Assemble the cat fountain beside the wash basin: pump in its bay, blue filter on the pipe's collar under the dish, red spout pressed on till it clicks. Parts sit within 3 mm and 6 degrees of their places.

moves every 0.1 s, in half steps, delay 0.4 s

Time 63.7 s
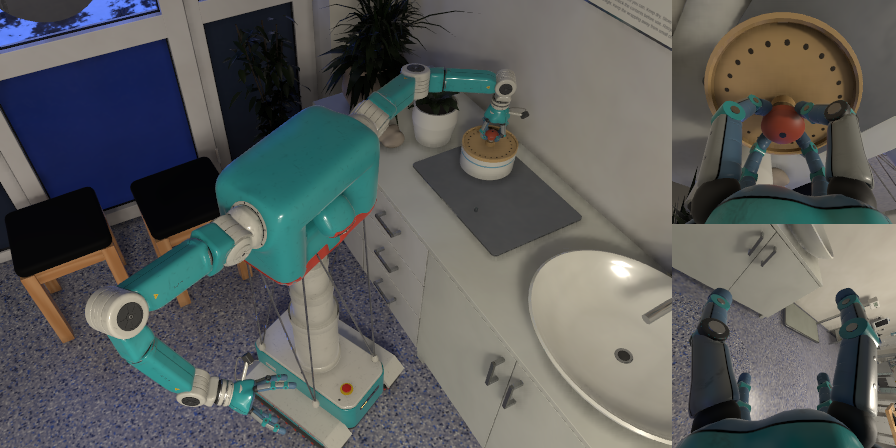C547 R458829414592538500505488401126t500427623i572500623m500572623r428500623e383741419 L626824657498600502545503411038t500524622i526500622m500473622r474500622e555770659

L503502503500500500500
hold
hold
hold
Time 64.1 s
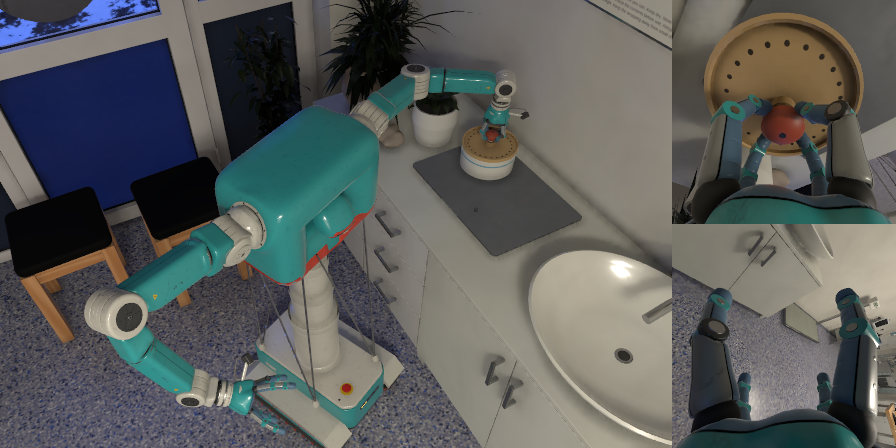C547 R458830413593538500505488401126t500427623i572500623m500572623r428500623e383741419 L626825657499600503545503411038t500524622i526500622m500473622r474500621e555770659

hold
hold
L500496500
L500488500
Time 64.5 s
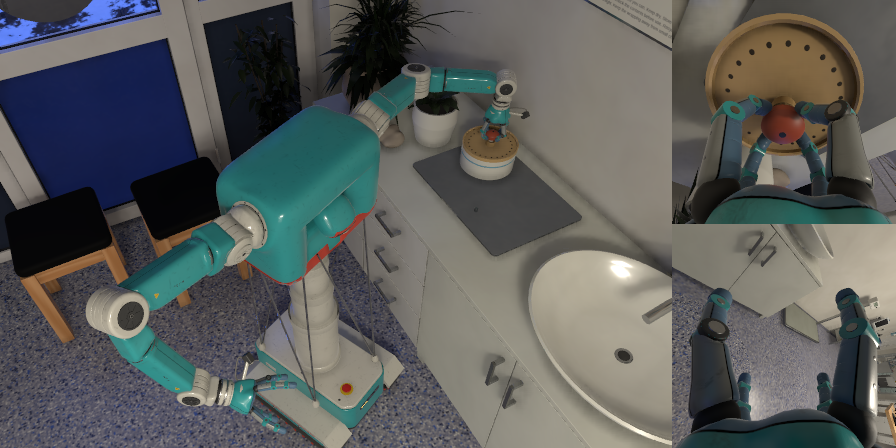C547 R458829414592538500505488401126t500427623i572500623m500572623r428500623e383741419 L627825657499600503545503411038t500524622i526500622m500473622r474500621e555769659

hold
L500492500
hold
hold
hold
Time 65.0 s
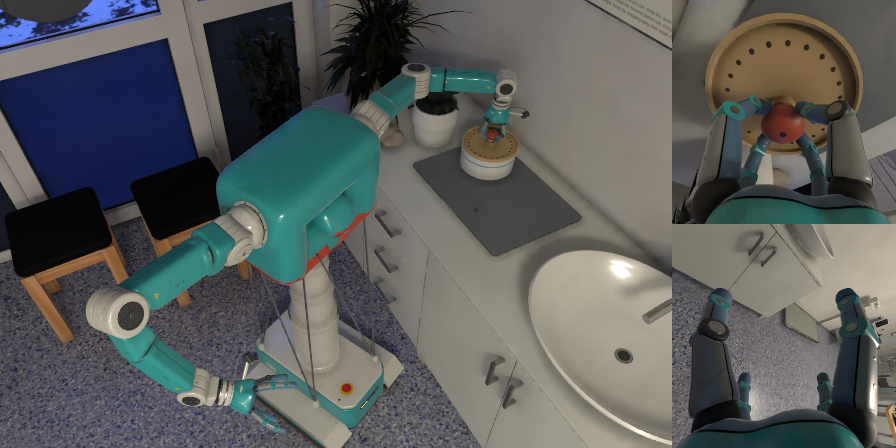C547 R458829414592538500505488401126t500427623i572500623m500572623r428500623e383741419 L627824657499600502545503411038t500524622i526500622m500473622r474500622e554769659

hold
L502496500
hold
hold
L500502500
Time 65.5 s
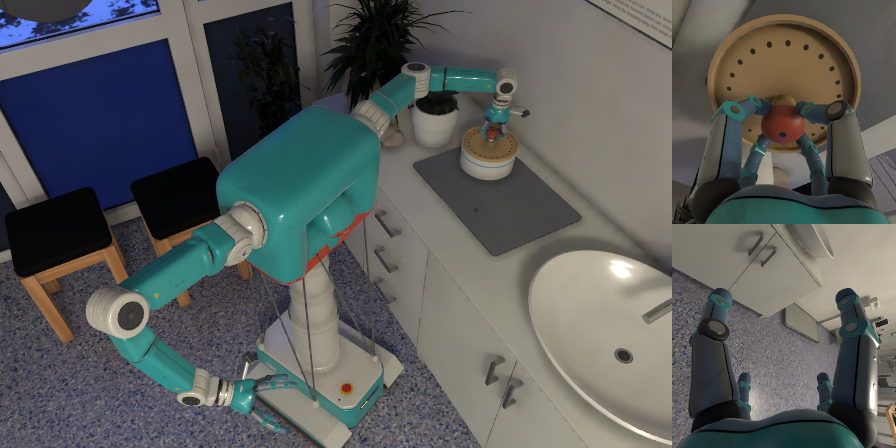C547 R458829414592538500505488401126t500427623i572500623m500572623r428500623e383741419 L627823657499600503545503411038t500524622i526500622m500473622r474500622e554769659

L500506500
hold
L500500500
hold
hold
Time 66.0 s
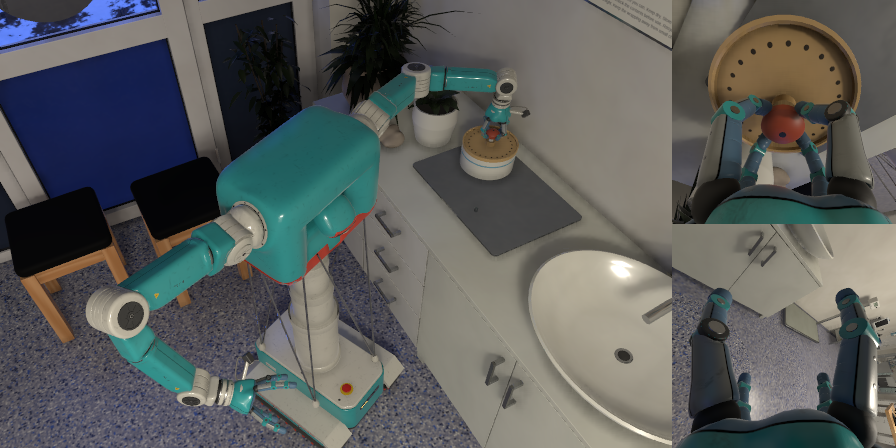C547 R458829414592538500505488401126t500427623i572500623m500572623r428500623e383741419 L627823657499600503545503411038t500524622i526500622m500473622r474500622e555769659

Lt500483493i476500489m500524490r523500490
Lt500499500i499500500m500501500r501500500
Lt500501500i501500500m500499500r499500500
Lt500502500i502500500m500498500r498500500
Lt500503500i503500500m500497500r498500500
Lt500508500i508500500m500493500r493500500
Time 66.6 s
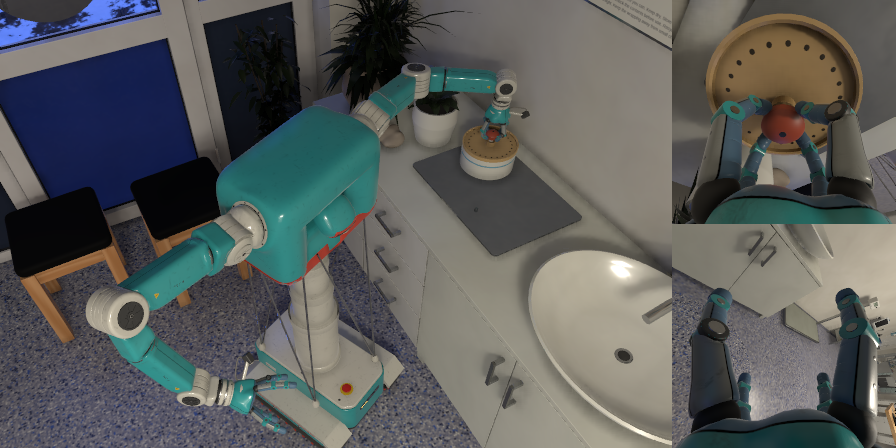C547 R458829414592538500505488401126t500427623i572500623m500572623r428500623e383741419 L627824657499600503545503411039t500525622i526500622m500472622r474500622e555769659

Lt500517500i516500500m500483500r481500500
Lt500517500i516500500m500485500r483500500
Lr488500500
Lt500505500r495500500
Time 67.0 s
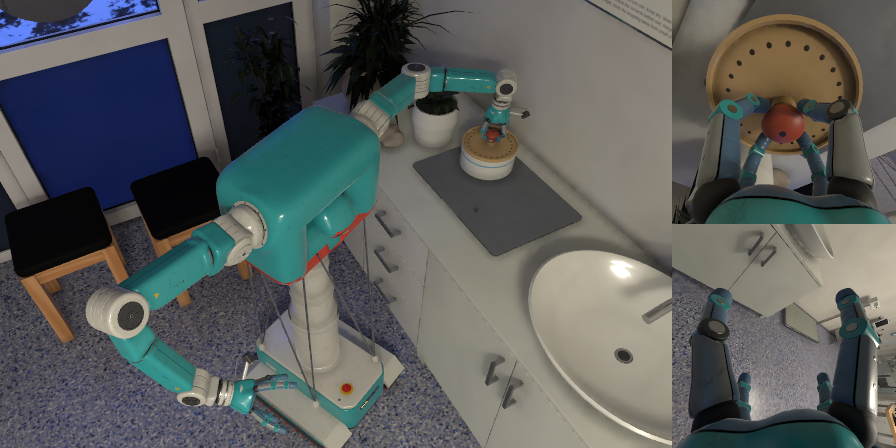C547 R458829414592538500505488401126t500427623i572500623m500572623r428500623e383741419 L627824657499600503545503411046t500528623i530500623m500469623r471500622e555769659

hold
hold
L500488500
L500470500
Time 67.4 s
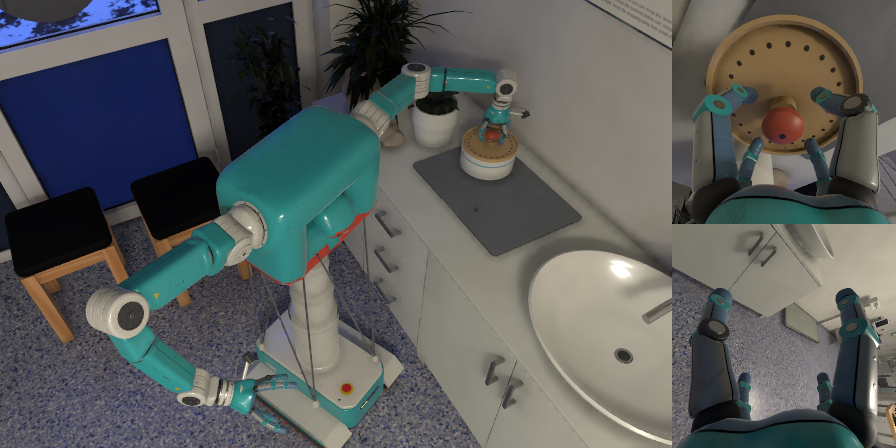C547 R458829414592538500505488401126t500427623i572500623m500572623r428500623e383741419 L627824657499600503545503411078t500546623i545500623m500454623r454500623e555769659

L498456500503500495500
L496448499509500486500
L492446498513500478500
L489448495516500475500
L488450491517500473500
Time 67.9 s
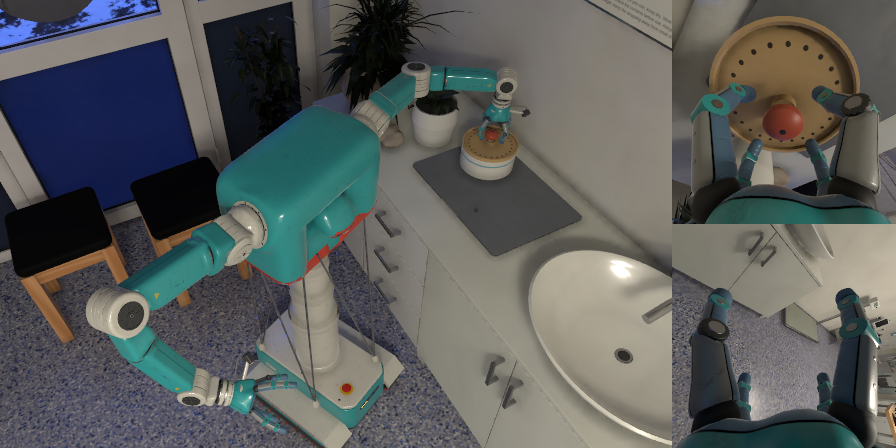C547 R458829414592538500505488401126t500427623i572500623m500572623r428500623e383741419 L627823657499600502545503411079t500546623i546500623m500453623r454500623e555768659

L486452489517502471500
L482454490517502471500
L478456487517500471500
L479460485517500473500
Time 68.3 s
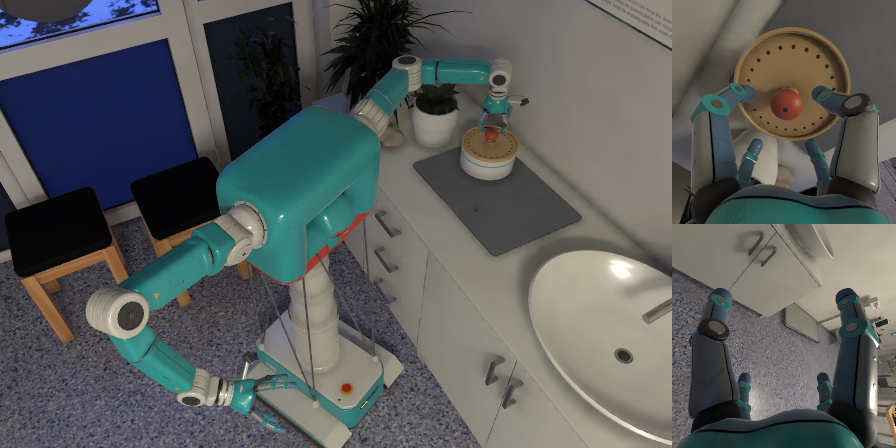C547 R458829414592538500505488401126t500427623i572500623m500572623r428500623e383741419 L626811657514598512545504411080t500546623i546500623m500453623r454500623e547765664

L478464487514500476500
L482472490510500482500
L487482493507500489500
L495490495505500495500
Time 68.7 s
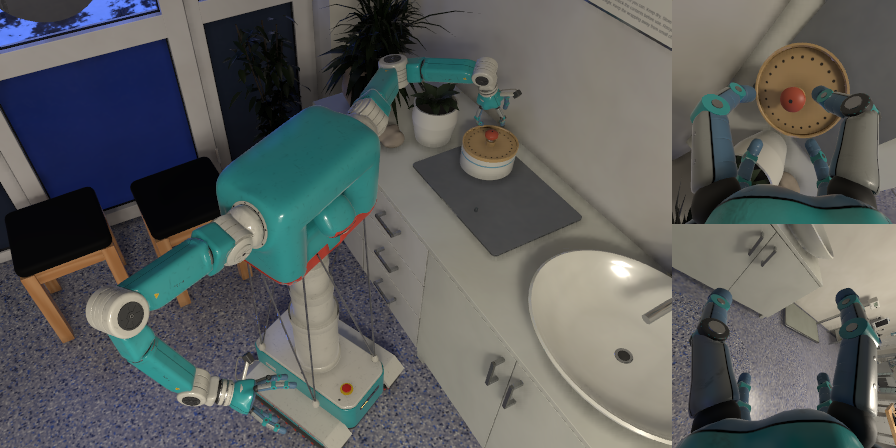C547 R458829414592538500505488401126t500427623i572500623m500572623r428500623e383741419 L623802655532592522545505411080t500546623i546500623m500453623r454500623e537766667

L499496498
hold
hold
hold
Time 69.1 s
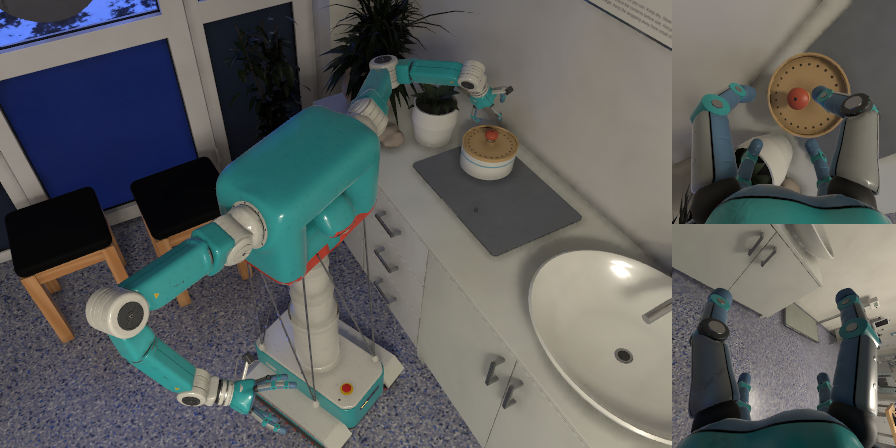C547 R458829414592538500505488401126t500427623i572500623m500572623r428500623e383741419 L619794652547583530546506412080t500546623i546500623m500453623r454500623e531767669

hold
hold
hold
hold
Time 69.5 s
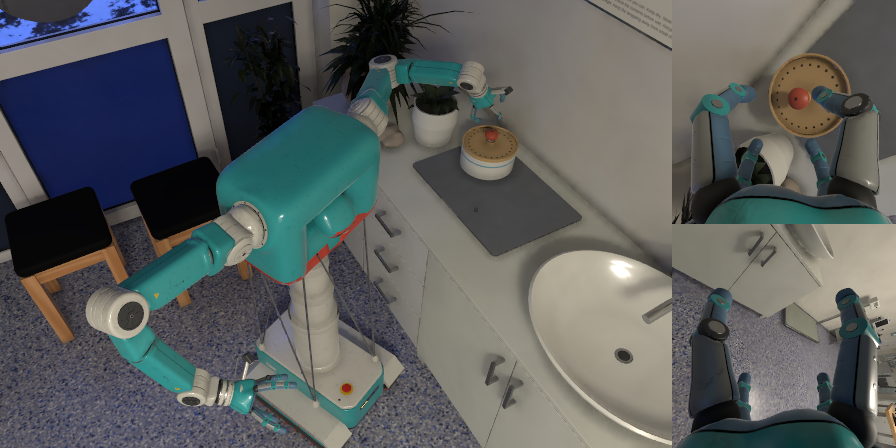C547 R458829414592538500505488401126t500427623i572500623m500572623r428500623e383741419 L618794652548582532547507412080t500546623i546500623m500453623r454500623e531767669

hold
hold
hold
hold
